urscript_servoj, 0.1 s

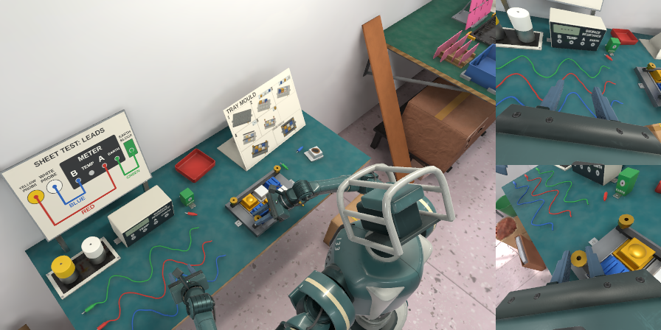R joints 47 31 -62 115 -131 57 11, 452 35 87, 38 67 -64, 87 -49 -1, 28. L joints 100 102 -113 124 -112 26 17, 450 393 140, 79 -22 -57, -26 -97 2, 53. Torso joints 400. Base. Camera -60 649 1362, 44 -46 -77, -69 -72 4
servoj([0.8258, 0.5396, -1.0795, 2.0073, -2.2859, 0.9882, 0.2000]) # right
rq_move(190) # right
servoj([1.7514, 1.7831, -1.9663, 2.1630, -1.9583, 0.4607, 0.3012]) # left
rq_move(131) # left
set_torso([0.400])
set_base([0.000, 0.000, 0.0000])

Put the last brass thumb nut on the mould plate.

servoj([0.8213, 0.5223, -1.0869, 1.9836, -2.2986, 0.9766, 0.1944]) # right
rq_move(254) # right
set_base([0.000, 0.000, 0.0001])
